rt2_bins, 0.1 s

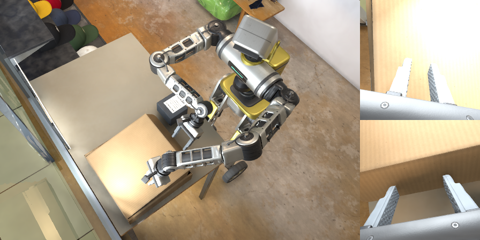R 431 46 127, 54 2 -84, 3 -100 0, 70. L 643 117 140, 34 -21 -92, -20 -97 15, 27. Base. Camera 825 475 1403, -32 -36 -88, -81 59 5

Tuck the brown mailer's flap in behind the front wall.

0 126 128 130 128 128 128 94 130 132 128 127 127 136 165 128 128 128
